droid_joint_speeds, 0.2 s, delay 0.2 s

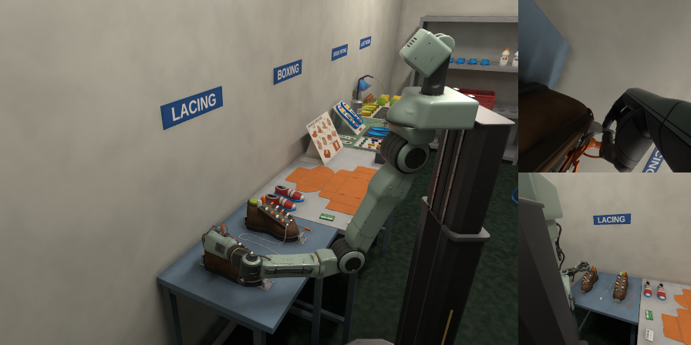R joints -12 17 81 -88 -63 9, 702 -121 177, 6 -99 -14, 97 2 25, 0, tips 17 45 128, 25 67 131, 8 54 75, -14 51 68. Torso joints 654. Base. Camera 508 1066 1002, 2 -90 -43, -100 -2 -1

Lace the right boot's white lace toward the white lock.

[-0.01, -0.01, 0.12, 0.11, -0.01, -0.23, 1.00, 0.000, 0.000, 0.000, 0.000, 0.000, 0.000, 0.000, 0.000, 0.000, 0.000, 0.000, 0.000, 0.001, 0.000, 0.000, 0.00]
